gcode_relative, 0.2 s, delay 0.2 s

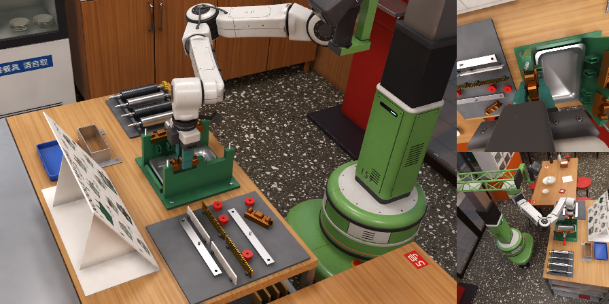R 796 47 948, 0 0 -100, 1 -100 0, 25. Base. Camera 1322 1177 1953, -40 -68 -61, -88 46 6

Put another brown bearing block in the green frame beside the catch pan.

G91 G1 X-0.2 Y-0.5 Z-4.0 A0.0 B0.0 C0.0 S0.1
